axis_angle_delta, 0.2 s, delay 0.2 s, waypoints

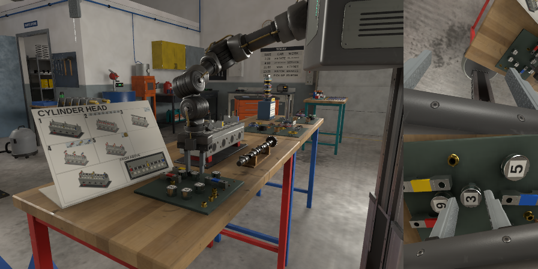R 459 -134 40, 0 0 -100, -100 9 0, 40. L 583 286 470, 0 0 -100, 0 -100 0, 110. Base. Camera 197 679 343, 27 -94 -21, -96 -28 0

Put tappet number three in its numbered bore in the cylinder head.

right position: 0.0 0.0 -0.8; rotation: -0.29 -0.92 0.27 0.1
left position: 0.0 0.0 0.0
base: 0.0 0.0 0.0
